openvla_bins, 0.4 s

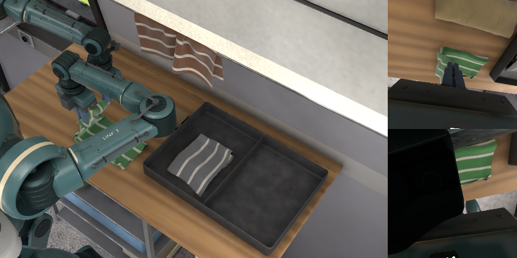R -320 -35 1533, 4 62 78, 79 46 -41, 4. L -261 -94 1577, 0 68 74, 80 45 -41, 3. Base. Camera 1290, 0 -63 -78

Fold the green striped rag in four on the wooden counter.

155 152 127 128 128 128 8 157 153 126 128 128 128 14 128 128 128
